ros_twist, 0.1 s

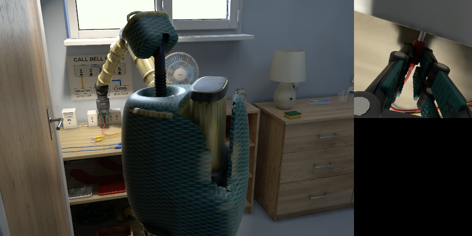R 662 -686 53, 0 -1 -100, -88 -47 0, 13. Base. Camera -283 1027 707, 24 -92 -32, -97 -25 -1

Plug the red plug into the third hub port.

twist: {linear: {x: 0.017, y: -0.022, z: 0.000}, angular: {x: 0.00, y: 0.00, z: 0.00}}
gripper: {position: 0.001}
cmd_vel: {linear: {x: 0.000, y: 0.000}, angular: {z: 0.00}}
